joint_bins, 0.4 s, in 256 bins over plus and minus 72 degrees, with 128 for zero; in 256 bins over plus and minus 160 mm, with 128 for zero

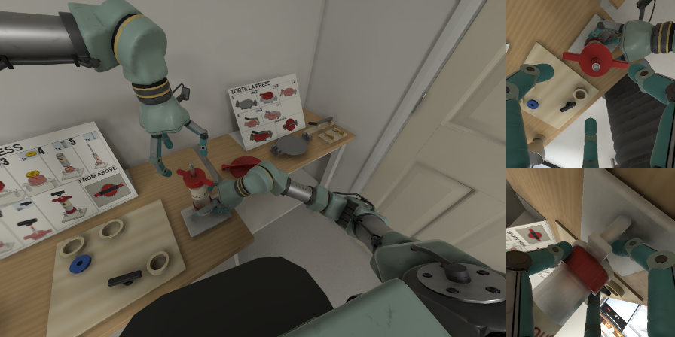R joints 40 33 -50 112 -138 68 33, 502 -11 53, 32 72 -61, -92 8 -38, 61, tips 0 -33 146, 31 18 147, -37 27 148. L joints 122 14 -106 91 -92 96 -54, 492 18 287, 7 -2 -100, -10 -99 2, 96, tips 0 56 146, 48 -28 146, -48 -28 146. Torso joints 344. Base. Camera 104 -30 575, 68 -25 -69, -35 -94 0

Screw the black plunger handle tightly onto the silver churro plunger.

128 128 128 128 128 128 128 82 128 128 128 128 128 128 128 128 128 128 145 130 161 110 116 210 174 128 128 128 128 128 128 128 128 128 128 128 128 128
